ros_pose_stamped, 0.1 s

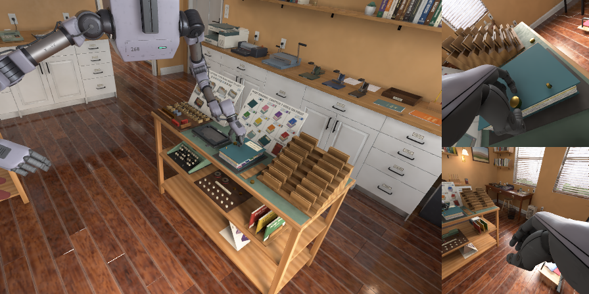R 419 -479 307, -19 49 -85, 81 57 15, 14, tips 15 32 125, 22 62 125, 5 61 126, -11 40 66, -27 37 60. L 266 405 51, -1 -1 -100, -95 -31 1, 19, tips 15 -23 108, 23 -71 110, 5 -43 73, -11 -40 65, -27 -38 59. Base. Camera 1247 -357 867, -68 46 -56, 51 86 8
right_pose: {position: {x: 0.4194, y: -0.4791, z: 0.3072}, orientation: {x: -0.427, y: -0.862, z: -0.186, w: 0.201}}
right_gripper: {position: 0.0140}
right_thumb: {thumb_x: 0.0149, thumb_y: 0.0323, thumb_z: 0.1246}
right_index: {index_x: 0.0218, index_y: 0.0618, index_z: 0.1254}
right_middle: {middle_x: 0.0050, middle_y: 0.0610, middle_z: 0.1256}
right_ring: {ring_x: -0.0113, ring_y: 0.0403, ring_z: 0.0655}
right_little: {little_x: -0.0270, little_y: 0.0374, little_z: 0.0599}
left_pose: {position: {x: 0.2662, y: 0.4049, z: 0.0514}, orientation: {x: 0.808, y: -0.589, z: 0.000, w: 0.006}}
left_gripper: {position: 0.0192}
left_thumb: {thumb_x: 0.0153, thumb_y: -0.0228, thumb_z: 0.1084}
left_index: {index_x: 0.0230, index_y: -0.0705, index_z: 0.1098}
left_middle: {middle_x: 0.0050, middle_y: -0.0433, middle_z: 0.0731}
left_ring: {ring_x: -0.0113, ring_y: -0.0399, ring_z: 0.0654}
left_little: {little_x: -0.0271, little_y: -0.0380, little_z: 0.0588}
base: {forward: 0.0000, left: 0.0000, turn_left: 0.000}

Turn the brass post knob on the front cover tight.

right_pose: {position: {x: 0.4195, y: -0.4789, z: 0.3070}, orientation: {x: -0.427, y: -0.862, z: -0.186, w: 0.201}}
right_gripper: {position: 0.0139}
right_thumb: {thumb_x: 0.0149, thumb_y: 0.0321, thumb_z: 0.1247}
right_index: {index_x: 0.0217, index_y: 0.0622, index_z: 0.1257}
right_ring: {ring_x: -0.0115, ring_y: 0.0403, ring_z: 0.0656}
right_little: {little_x: -0.0270, little_y: 0.0374, little_z: 0.0600}
left_pose: {position: {x: 0.2648, y: 0.4048, z: 0.0504}, orientation: {x: 0.927, y: -0.376, z: -0.003, w: 0.002}}
left_thumb: {thumb_x: 0.0149, thumb_y: -0.0226, thumb_z: 0.1085}
left_index: {index_x: 0.0226, index_y: -0.0710, index_z: 0.1098}
left_middle: {middle_x: 0.0050, middle_y: -0.0433, middle_z: 0.0737}
left_ring: {ring_x: -0.0115, ring_y: -0.0399, ring_z: 0.0658}
left_little: {little_x: -0.0272, little_y: -0.0380, little_z: 0.0592}
base: {forward: 0.0002, left: 0.0001, turn_left: 0.000}
